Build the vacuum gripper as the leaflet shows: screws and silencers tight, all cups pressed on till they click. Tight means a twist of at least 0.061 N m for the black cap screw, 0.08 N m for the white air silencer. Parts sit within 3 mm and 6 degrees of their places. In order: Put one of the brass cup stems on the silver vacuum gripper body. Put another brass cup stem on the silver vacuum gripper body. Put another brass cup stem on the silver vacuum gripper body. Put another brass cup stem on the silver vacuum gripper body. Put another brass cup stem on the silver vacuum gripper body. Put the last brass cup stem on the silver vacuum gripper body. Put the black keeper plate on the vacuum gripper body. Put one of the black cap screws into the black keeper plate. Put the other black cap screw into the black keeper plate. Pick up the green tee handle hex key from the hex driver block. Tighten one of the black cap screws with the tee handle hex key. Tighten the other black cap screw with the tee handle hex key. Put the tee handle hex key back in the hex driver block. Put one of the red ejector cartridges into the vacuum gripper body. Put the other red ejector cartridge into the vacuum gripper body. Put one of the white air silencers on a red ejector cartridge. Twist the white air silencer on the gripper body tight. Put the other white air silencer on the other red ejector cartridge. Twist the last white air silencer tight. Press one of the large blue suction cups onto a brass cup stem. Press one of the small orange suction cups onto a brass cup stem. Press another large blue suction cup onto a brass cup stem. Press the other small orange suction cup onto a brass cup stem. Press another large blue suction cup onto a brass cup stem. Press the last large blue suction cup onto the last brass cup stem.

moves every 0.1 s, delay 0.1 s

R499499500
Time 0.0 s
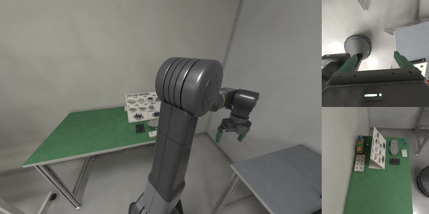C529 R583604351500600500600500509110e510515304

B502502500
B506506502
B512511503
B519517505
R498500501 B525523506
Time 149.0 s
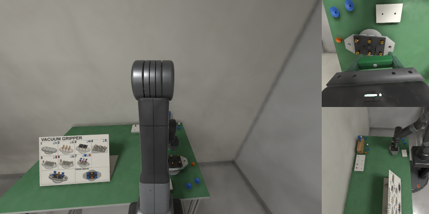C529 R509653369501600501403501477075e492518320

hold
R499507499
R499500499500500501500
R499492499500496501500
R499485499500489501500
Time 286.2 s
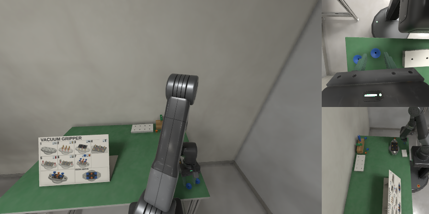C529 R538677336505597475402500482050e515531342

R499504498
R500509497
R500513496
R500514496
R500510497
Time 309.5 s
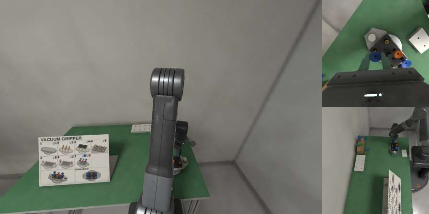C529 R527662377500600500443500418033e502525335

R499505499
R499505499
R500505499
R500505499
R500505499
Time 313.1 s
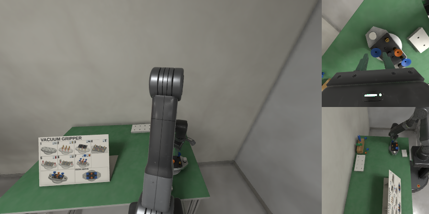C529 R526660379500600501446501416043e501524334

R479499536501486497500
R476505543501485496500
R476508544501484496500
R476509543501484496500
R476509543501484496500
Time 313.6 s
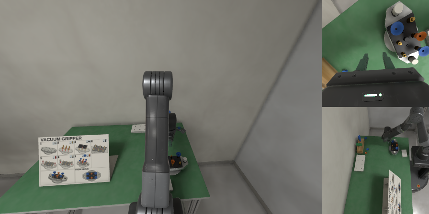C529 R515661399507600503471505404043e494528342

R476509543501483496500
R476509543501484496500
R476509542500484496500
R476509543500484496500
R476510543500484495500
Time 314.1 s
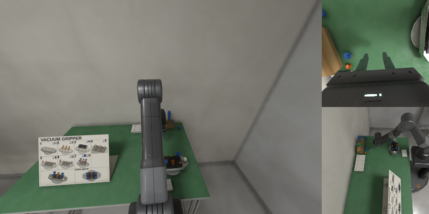C529 R501666423514599506502505400043e485539356

R476509543500484495500
R476509543500484495500
R477510542499484495500
R479512539499485496500
R482513535499486496500
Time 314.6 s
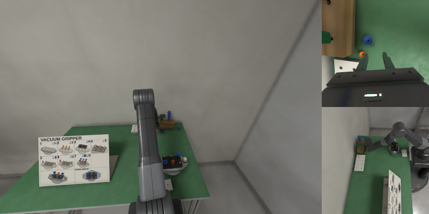C529 R488672447521597509532502405043e475554369

R489512524500490497500
R495510513
R500505505501499500500
R500501501500499500500
hold
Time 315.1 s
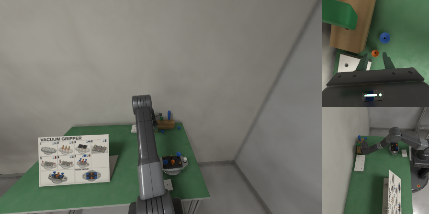C529 R484677456523597511543500410043e471565376

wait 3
R501499498
hold
R501499499
hold
R501499499
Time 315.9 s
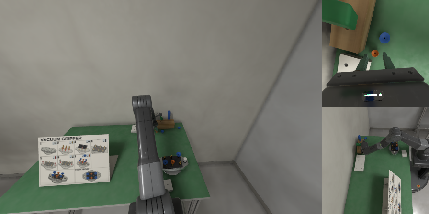C529 R484677456523597511543500410043e471565376

hold
R500500499
R500503500
R502508501
R503513501
R503513501
R502509500
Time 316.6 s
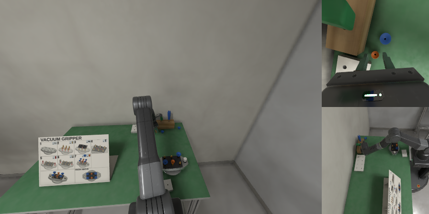C529 R485681456523597511543500410043e472567377

R502505499
R501502499
hold
R500499499500500500460
R500499499500500500460
R500499499501500500460
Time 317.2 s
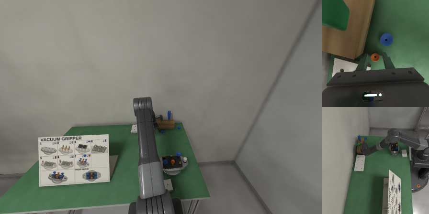C529 R486684457523597511543500410043e472569378

hold
R500499500500500500472
R500499500
R500498499
R501492498
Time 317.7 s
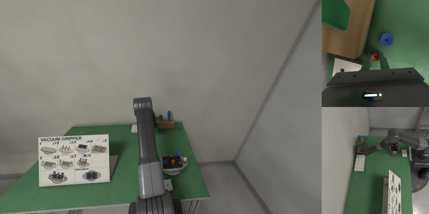C529 R486684457523597511543500410024e472569378

R501486497
R505481488500499500500
R509478476500497500500
R513479463500496500500
R516483454500496500500
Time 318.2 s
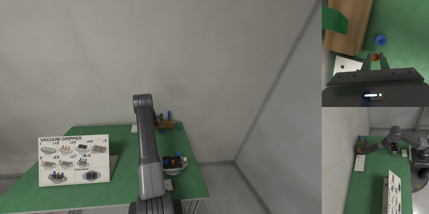C529 R488676452523597512545500411024e473561373

R518486451500496500500
R518488450499496500500
R518489450499496500500
R518489450499496500500
R518489450500496500500
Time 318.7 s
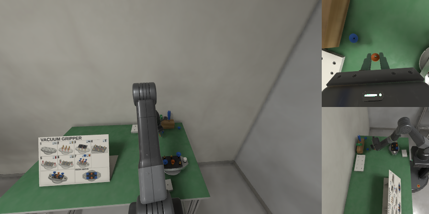C529 R497669426522597514552500415024e479542359

R518489450500495500500
R518489449500495500500
R518489450499496500500
R518490450499496500500
R517491451500496499500
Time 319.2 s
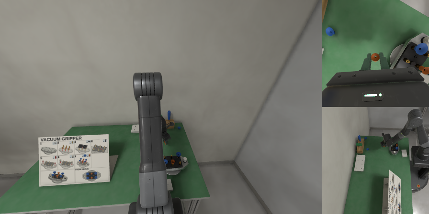C529 R507663400520597515559501419024e486529343

R516493453500496499500
R515496458500497500500
R511502471500498500500
R506505484
R502504493
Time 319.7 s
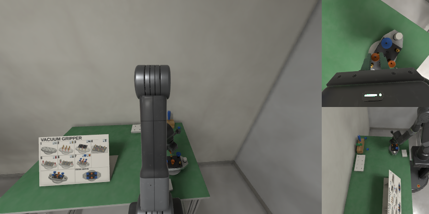C529 R515661378519597517564501423024e491522330

hold
hold
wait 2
R500500500500499500500
R499500500
hold
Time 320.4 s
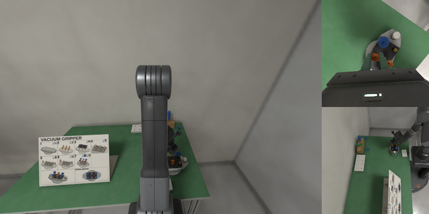C529 R516662376520597517565500424024e491522331

hold
R500500499
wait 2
R500502499
R500504499
R500505500
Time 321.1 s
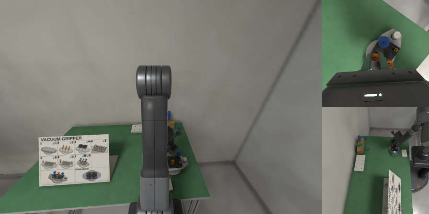C529 R515663376520597517565500424024e492522331

R500505500
R500505499
R500505499
R500506499
R500506499
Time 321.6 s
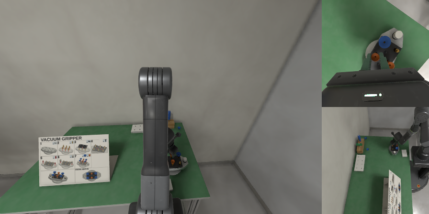C529 R515665376519597517565500424024e492524335

R501507500
R501509500
hold
hold
R501505500
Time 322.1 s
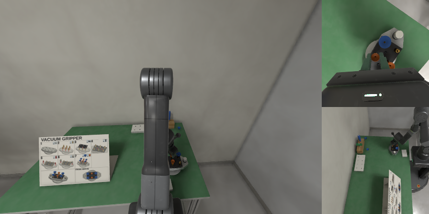C529 R515666377520596518565501424024e493525337

R501503499
R501500499
R500498499
R500497499
hold
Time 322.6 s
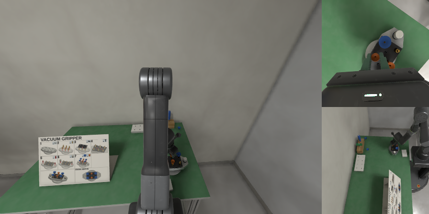C529 R515666376519597517565500424024e493524335

hold
R500499499
hold
hold
hold
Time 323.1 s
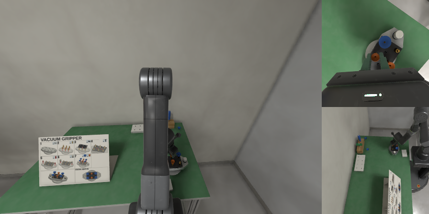C529 R515666376519597517565500424024e493524336

hold
hold
hold
hold
R500500499500500500510
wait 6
R500494500
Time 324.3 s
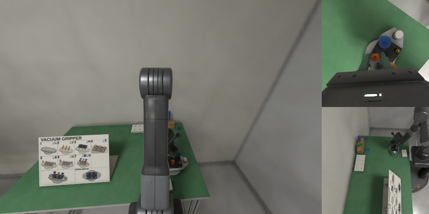C529 R515666376519597517565500424034e493524336

R500486499
R499481504500504501500
R497481512501509502517
R494489525501516504500
R491498541501523507500
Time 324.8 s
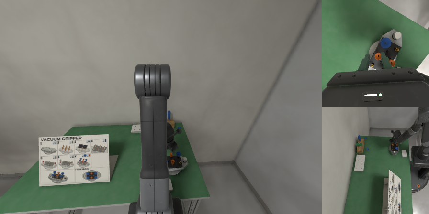C529 R515658380519597516558503418034e491521329

R489506553501529508500
R489510557501532508500
R488512558501533508500
R488513558501533507500
R488513558501533507500
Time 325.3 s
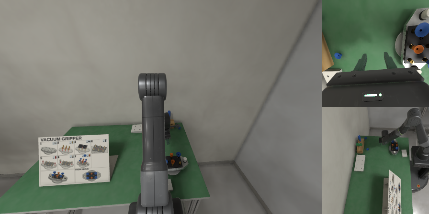C529 R508663409511599509503508400051e489531346

R488513558500533507500
R489513558500533506500
R489513559499533505500
R489513554499531505500
R490514547499527504500
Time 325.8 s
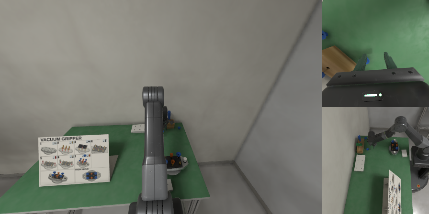C529 R502671441504600502443504418051e487550368

R493513533499520503500
R496512519500512502500
R499508508501505501500
hold
hold
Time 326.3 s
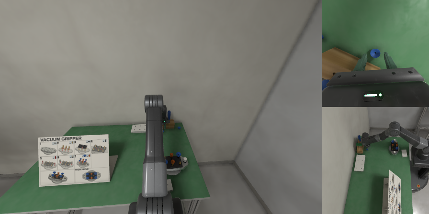C529 R499677454500600500424500435051e487565378

hold
hold
R499502500
R499506500
R500511499
R500513499
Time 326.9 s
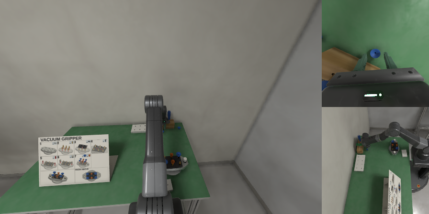C529 R499678454500600500424500435051e487566379

R500512499
R500508499
R500503499
hold
R500499499500500500460
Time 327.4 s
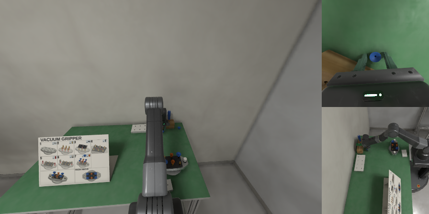C529 R499684454500600500424500435051e487569380

R500499499500500500460
R500499499500500500460
hold
R500499500500500500460
R500499500500500500490
R500498499500500500490
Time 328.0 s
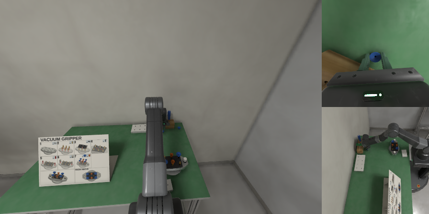C529 R499684454500600500424500435032e487569381

R500493498500500500490
R500486496
R503479486
R508475474
R512475462
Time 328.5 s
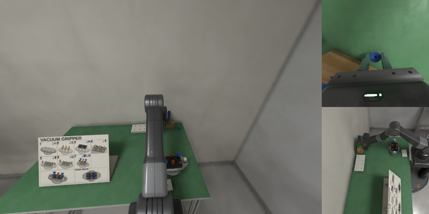C529 R500677450500600500424500435032e487564378

R515478454
R516481450
R516483449
R515484449
R516484449
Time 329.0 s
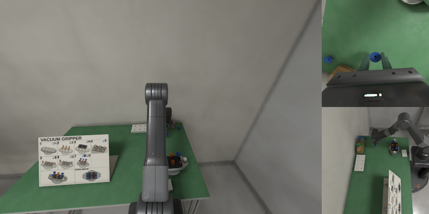C529 R508667425500600500424500435032e491544363

R516484450
R515484450
R515484449
R516484449
R516485449
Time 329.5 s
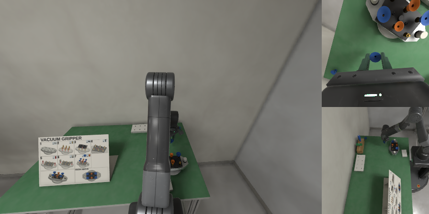C529 R517658398500600500424500435032e496530344

R516488448
R516492448
R516497449
R513508456
R510517465
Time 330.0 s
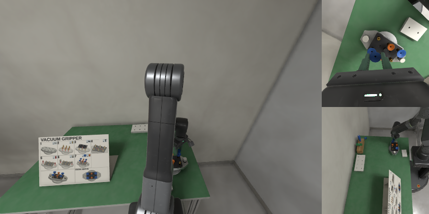C529 R526654371500600500424500435032e499520326

R506519479
R503516492
R500509498
R499503499
hold
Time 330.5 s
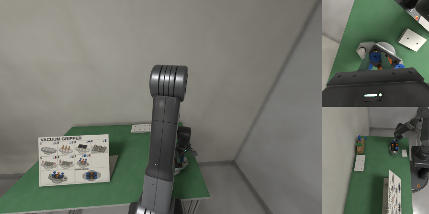C529 R528662363500600500424500435032e503522329

hold
R500500500
R500502500
R500504499
R500505499
R500505499
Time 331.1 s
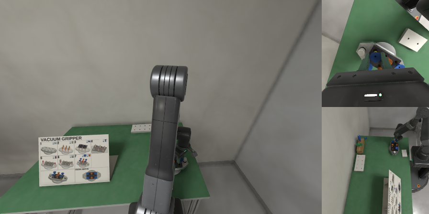C529 R528663364500600500424500435032e503522330

R499505499
R499505499
R500507499
R500506499
R500508499
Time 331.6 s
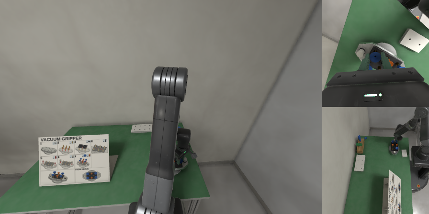C529 R528666364500600500424500435032e504523332

R500509499
R500509499
R500509499500500500500
R500507499
R500504499
R500502499
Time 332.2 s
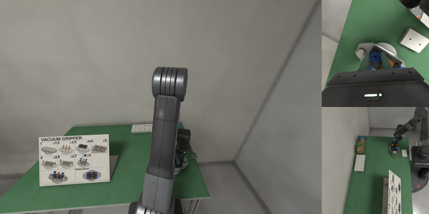C529 R529666364500600500424500435032e504524333

R500499499
R500498499
hold
hold
R500499499
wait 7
R500499499500500500510
hold
hold
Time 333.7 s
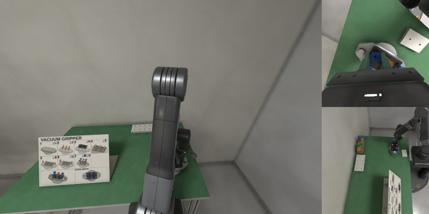C529 R528666364500600500424500435032e504523332

hold
hold
hold
R499499499
R499492499
R500484501500500500508
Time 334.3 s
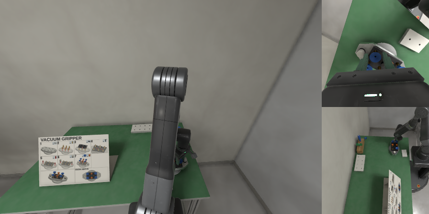C529 R528665363500600500424500435042e504523332

R501479508
R502479519
R505484537
R507489553
R509494562
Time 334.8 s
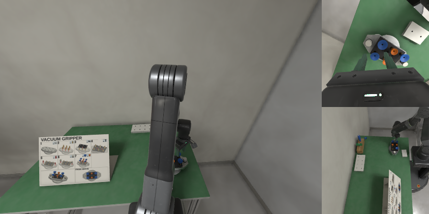C529 R530656376500600500424500435050e502521328

R509497564
R508498564
R508497565
R509497565
R509498564
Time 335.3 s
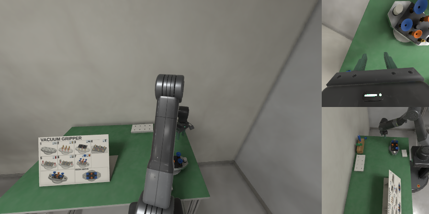C529 R535654411500600499424499435050e505532347

R509500564
R509502564
R508506564
R508511563
R508520560
